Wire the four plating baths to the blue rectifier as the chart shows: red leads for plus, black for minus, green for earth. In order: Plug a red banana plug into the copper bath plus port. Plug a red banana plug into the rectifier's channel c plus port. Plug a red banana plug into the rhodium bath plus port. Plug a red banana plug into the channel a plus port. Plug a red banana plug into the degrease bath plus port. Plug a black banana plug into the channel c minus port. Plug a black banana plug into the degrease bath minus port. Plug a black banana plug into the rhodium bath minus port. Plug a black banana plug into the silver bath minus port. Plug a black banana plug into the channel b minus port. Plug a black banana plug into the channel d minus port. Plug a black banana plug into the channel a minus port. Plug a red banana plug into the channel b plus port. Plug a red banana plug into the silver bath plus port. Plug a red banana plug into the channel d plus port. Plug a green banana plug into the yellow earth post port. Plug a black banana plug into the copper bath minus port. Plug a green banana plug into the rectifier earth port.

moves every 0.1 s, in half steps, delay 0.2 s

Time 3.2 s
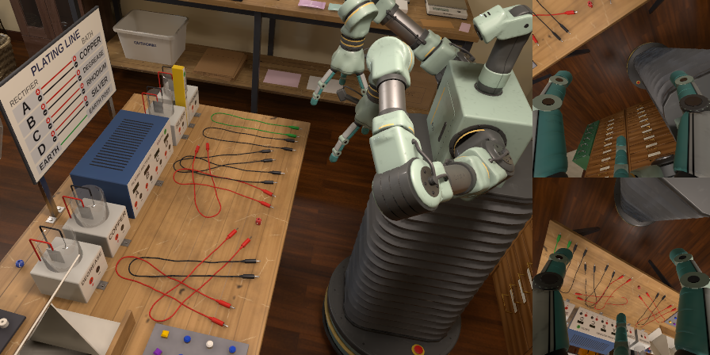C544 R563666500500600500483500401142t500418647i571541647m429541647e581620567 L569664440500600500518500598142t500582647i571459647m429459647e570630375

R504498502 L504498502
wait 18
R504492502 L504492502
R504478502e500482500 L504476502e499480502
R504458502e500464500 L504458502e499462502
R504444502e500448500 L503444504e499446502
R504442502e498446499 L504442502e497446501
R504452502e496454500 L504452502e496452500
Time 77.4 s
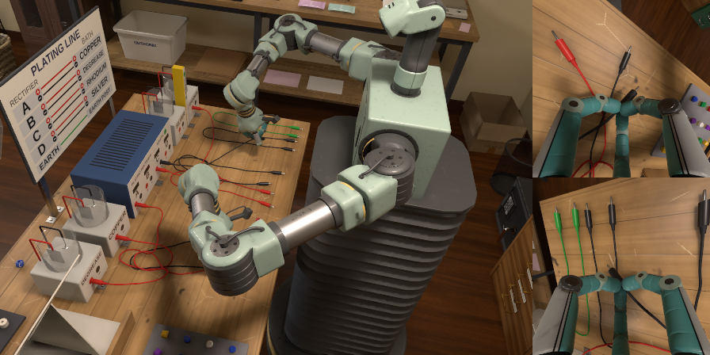C544 R507735539524594526437535431004t500491631i509504633m491504633e530656575 L486734408523594476565467431001t500506630i509496633m491496632e496665358

R453476599501406503500t500502499i491496494m509496494 L417478456497608501500
R449482593510408498500t500503498i490496493m510496493 L416482463488608501500
R448486586521408499500 L419488469479608501500e497530514
R449490575529410501500m511496492 L420492476472606506500e498540517
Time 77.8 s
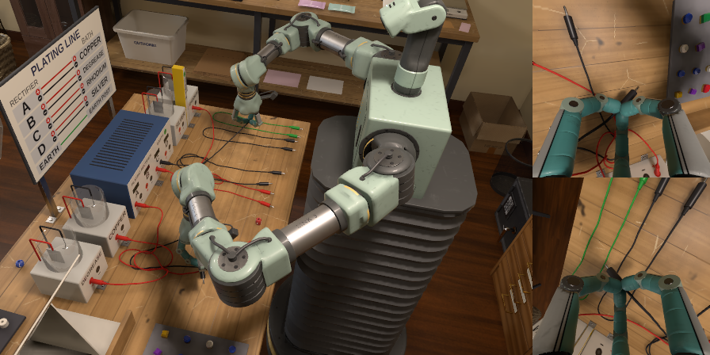C544 R500731553508596528473529408002t500492630i509504633m491503633e543658586 L473731401506596473521472406001t500506630i509496633m491496632e499666353

R449496568533412506500i489496493 L421496483468604510500e503552515
R446500560535414511500 L421500490468602517500
R446506555535414516500 L423506496468602522500
R444510552532412521500 L426510500473602526500
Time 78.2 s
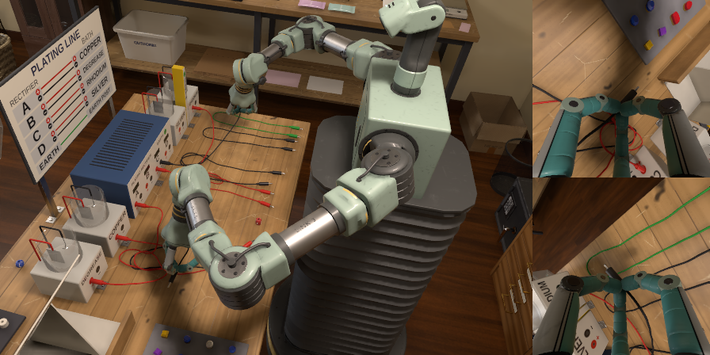C544 R489730569487590541526543414001t500493630i509503633m491503633e549662589 L457729396481591462460458419001t500506630i509496633m491496632e499672355

R442514551528412524500 L426514500476604528500
R443516549524414524500 L426516500482604529500
R443516545517418523500 L423518500490602528500
R446520542512422520500 L427518502494596524500e554504445
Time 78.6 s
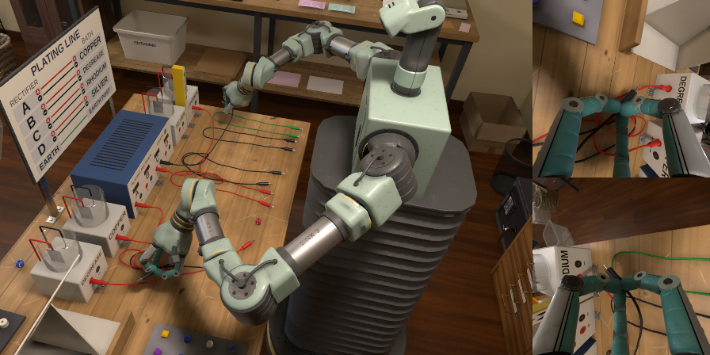C544 R478732578457580542556560443001t500493630i509503633m491503633e558668592 L443732396449581470431441459001t500506630i509496633m491496632e505682352

R449522537508430515500 L432520501499588520500e544498455
R455522530505442512500 L441520501500574513500
R459520522500458509500 L450518501502556510500
R466516514499472506500 L460516504503538506500
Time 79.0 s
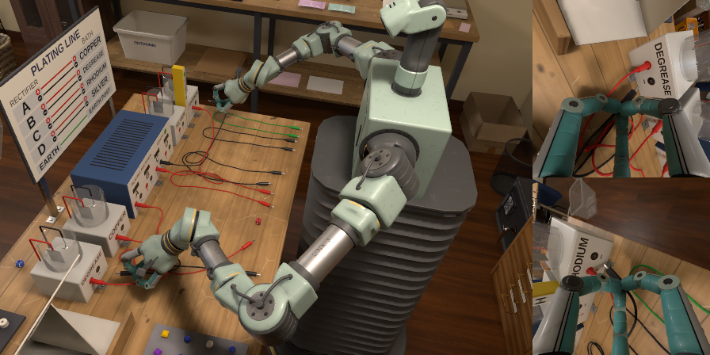C544 R470735584437573528567569472001t500493630i509503633m491503633e568669596 L432735397433574496426432495001t500506630i509496633m491496632e513683343

R473508508 L470508505
R479502505t500502500i492497495m508497495 L478502504
R486498502 L487498504
R491498500 L492498503
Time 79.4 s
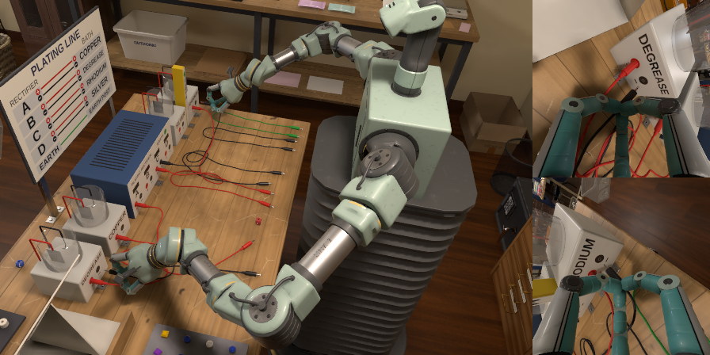C544 R463738587430570515569571486001t500493630i509503633m491503633e567670596 L423738398431571514431429514001t500506630i509496633m491496632e515682341

R496498500m509497494 L495498502
hold
hold
hold
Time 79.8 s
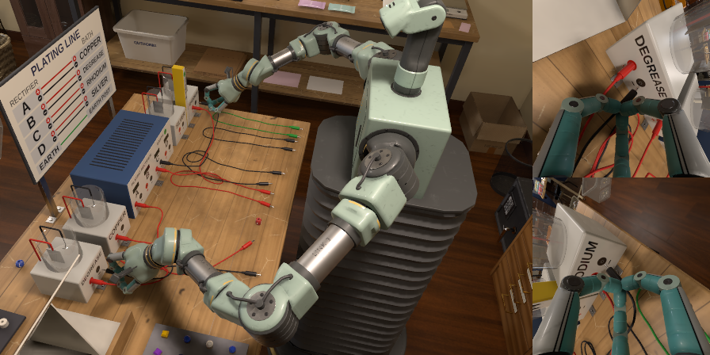C544 R461738587430570514569571486001t500493630i509504633m491503633e566670595 L422738399431571515431429514001t500506630i509496633m491496632e514682342

hold
hold
R501496498
R500496496
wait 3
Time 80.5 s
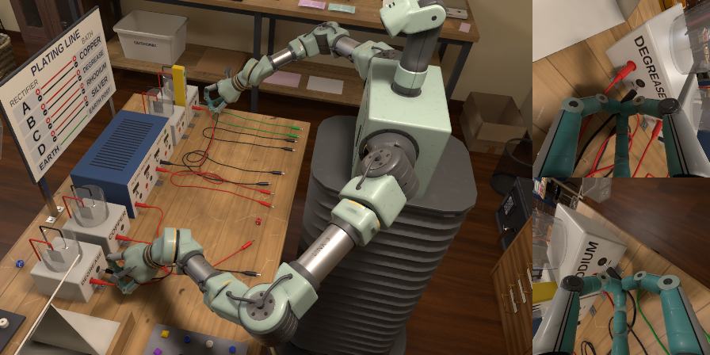C544 R461738587430570514569571486001t500493630i509504633m491503633e565670595 L421738399431571515431429514001t500506630i509496633m491496632e513682343

R501498498 L498498499497502496500
R498498499 L496498500496504491500
R496498498 L493496501496504491500
R496498500 L492498503
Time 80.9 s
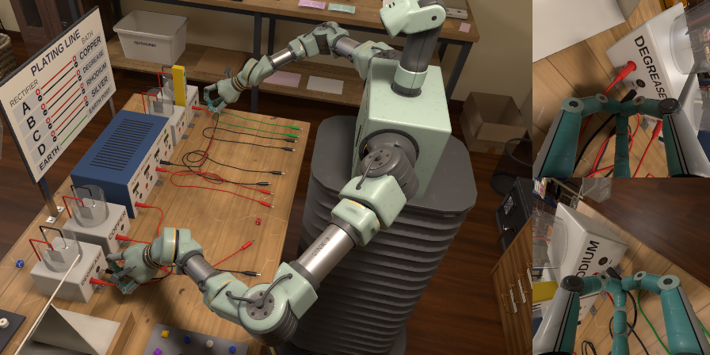C544 R460738587430570514569571486001t500493630i509504633m491503633e565670595 L421738399432571515430430515001t500506630i509496633m491496632e513682343

R491498500 L490496502
R487496502 L489498503
R483496502 L483496502
R480494503501500498500 L479496505
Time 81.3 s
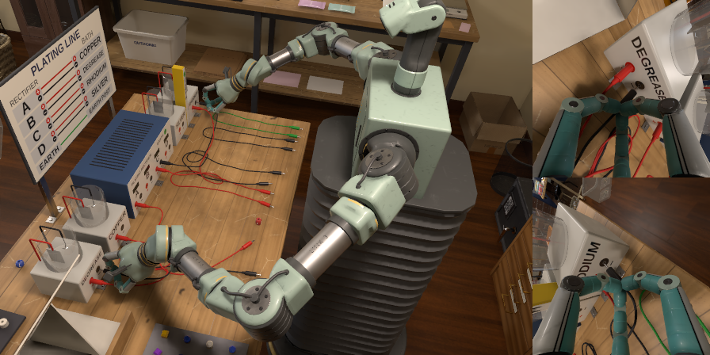C544 R459738587430570514569571486001t500493630i509504633m491503633e564670595 L420738399434574515428433517001t500506630i509496633m491496632e511681344

R478494504 L475494505
R472494506500500500500t500503498i491496493m510496493 L472492506
R470496505i490495492m511495492 L469494507
R470494505t500504498i489494492 L470496505
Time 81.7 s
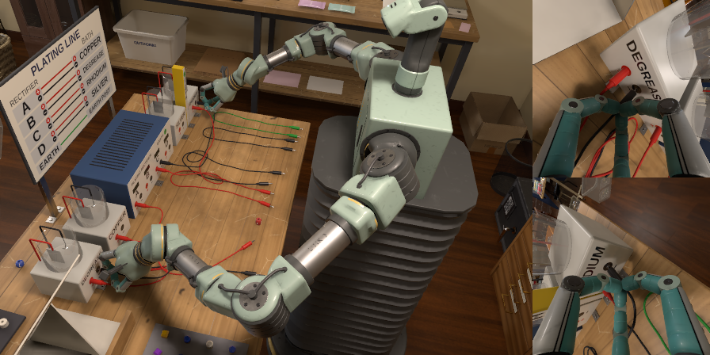C544 R456738588431571514569571486001t500493631i509504633m491504634e561670594 L417738400434574515428433517001t500505629i508495633m491495633e509681346

R473494504
L477498506
L484498505
hold
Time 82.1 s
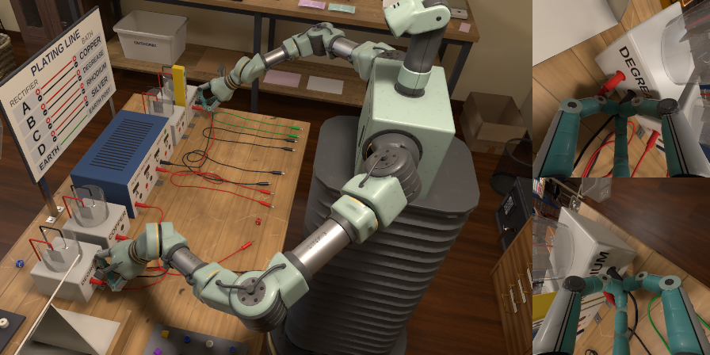C544 R454738588431571514570570486001t500495630i509506633m491505633e559670592 L415738400435574514428433517001t500504629i508493632m490494632e507681349

hold
R496496498m512493492 L497496501
R508496497 L507496499
R510496498 L510496498
R510496498t500502498 Lt500498500
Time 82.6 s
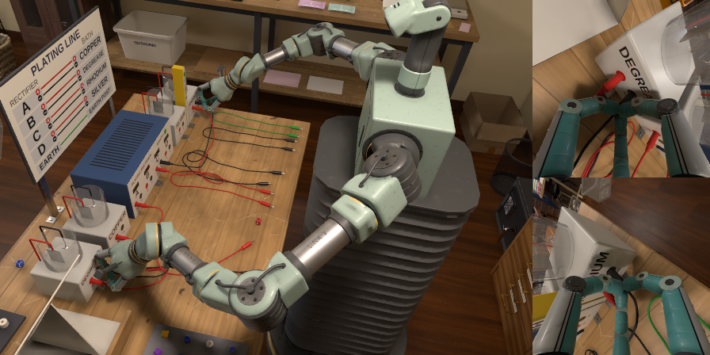C544 R454738588431571514569571486001t500495630i509506633m491506633e558670592 L415738400435574514428433517001t500504629i508493632m490494632e507681349

R505496498t500499499i493496494m507496494 L505496498t500501500i495505495m506503495
R503496499t500497501i498499497m502499497 L503496499t500505502i500502498m502500498
R505494498t500488502i507505499m493506499 L504496500t500513504i508496500m493495500
R511492497t500488502i509506499m491507499 L508492497500498500500t500514504i509495501m492494501
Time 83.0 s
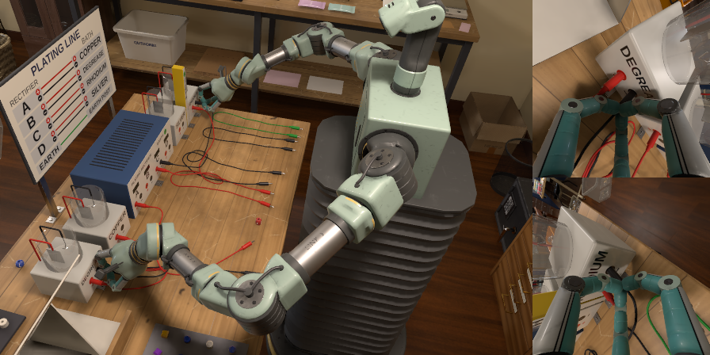C544 R455738588431571514569571486001t500493630i509504633m491504634e560670593 L415738400434574515428433517001t500506629i508494632m490495633e508681347

R521486495500506500500t500490502i508506500m491507500 L518486496500494500500t500511502i509495501m492495501
R530478491499514497500t500497501i504503501m492505501 L531478493501484498500t500503500i508496501m497498500
R542470484500532496500i501501501 L544472494500468496500i506497501
R552466478498550495500m499500501 L557468494501448494500
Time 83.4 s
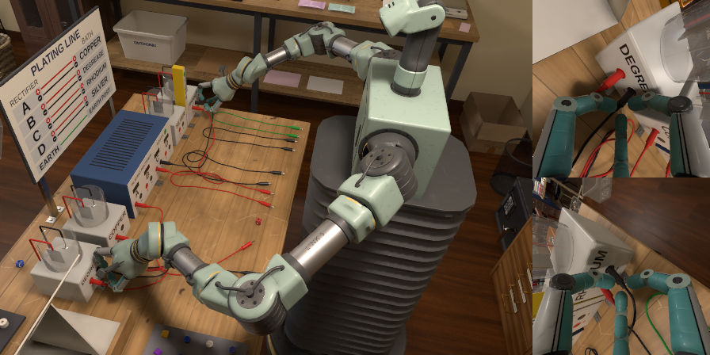C544 R456737588430570515569571485021t500481633i516509632m485509632e562669594 L416737400434574514428433516021t500520633i515492632m484490633e509681347

R565466475496570491500m502498500 L567466492500428491500i499501500
R573468473491584486500 L576466492500414487500i497501500
R581470470485594481500m502499500 L581470493504402479500
R584474469480598478500e437480474 L584472490509398475500
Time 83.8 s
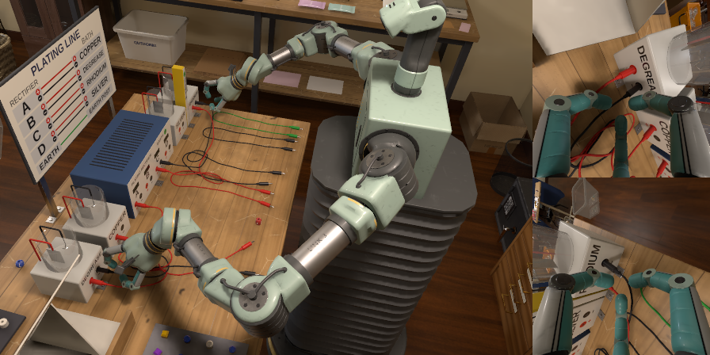C544 R464733585438573529565569468025t500480633i517510633m481511633e563669594 L425733398435576498424435497025t500520633i520489633m483490632e509681346

R586476469475600478500 L586476491514396473500
R587482467470602480500 L589480490518396474500
R587486462466602482500 L590486493524394476500
R587490460464602488500 L590490497526394480500
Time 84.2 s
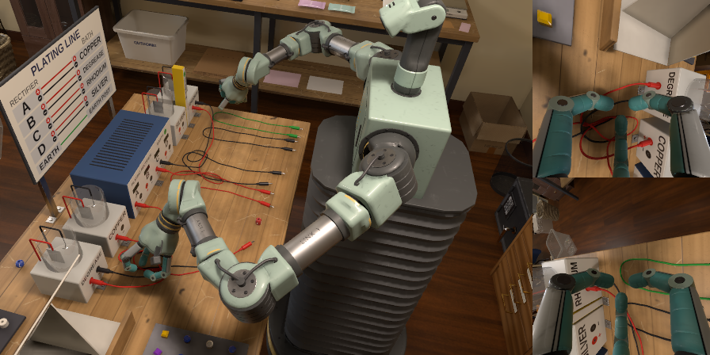C544 R478729581467582547544557431023t500480633i517510633m483510633e555666592 L438729396455584470431446452023t500520633i517490633m483490632e503680353

R586496452465602493500 L591496503526394484500
R586502448469604499500 L593500508526392489500
R584508438477606501500 L595506516522390493500
R584512431483608502500 L596510523513388496500
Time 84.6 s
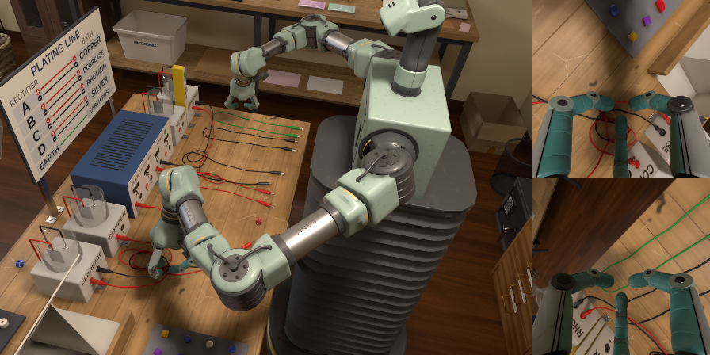C544 R493728575498592539500539408023t500480633i517510633m483510633e552661591 L454728394484592465466462414023t500520633i517490633m483490632e500672355

R581518423494608499500 L597516530502390496500
R578520421504608493500 L596520537494390495500
R574526419511608483500 L592524539485392490500
R569526421515604476500 L588526539480392483500
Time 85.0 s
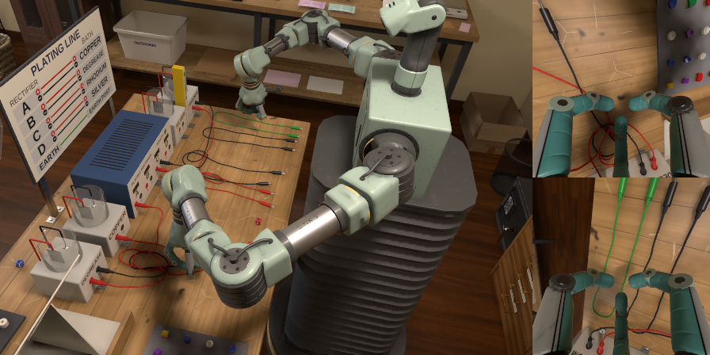C544 R507730563515596524446529421023t500480633i517510633m483510633e552658591 L470730398507596471523471407023t500520633i517490633m483490632e499666353

R563528427514600469500 L580528537477396475500
R557526435512594464500 L575528534477402470500e481508533
R548526446509586466500 L562526528482412470500e493522517
R541526456504574471500 L552526521487424473500e504526502
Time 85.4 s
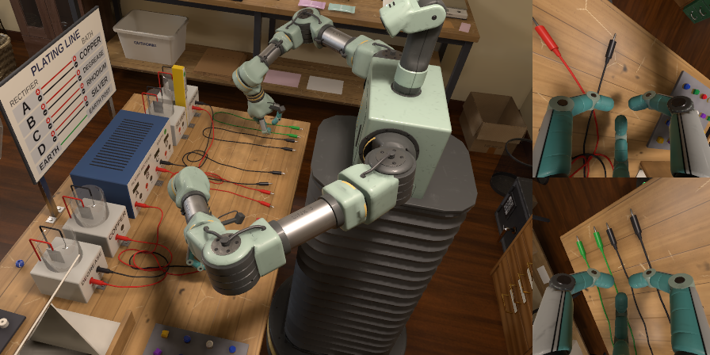C544 R519735550538591514415541466023t500480633i517510633m483510633e545656587 L485734404531591473568459440023t500520633i517490633m483490632e496663358

R532522469501560480500 L538522513492438480500
R525520479498546486500 L528520508498452487500
R515516488499528493500 L519516503499470493500
R510512494 L512510502
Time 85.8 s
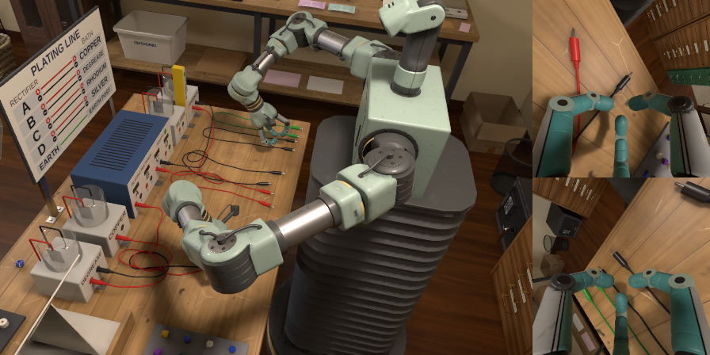C544 R526739541556583496418556506023t500480633i517510633m483510633e541658584 L495739408555582486580443479023t500520633i517490633m483490632e495666359

hold
L504502500
hold
hold
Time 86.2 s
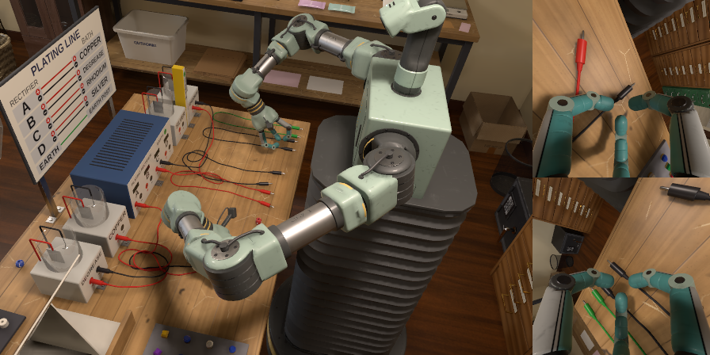C544 R528742540558581489421559516023t500480633i517510633m483510633e543660585 L497741409559580493580441490023t500520633i517490633m483490632e497668357

hold
R512514495499498502500 L513514498499502502500
R520528492499496502500 L522528496501504503500
R524534492 L527534496
R522528493t500504500i496498500m504498500 L522528496499502502500t500496500i497502500m503502500
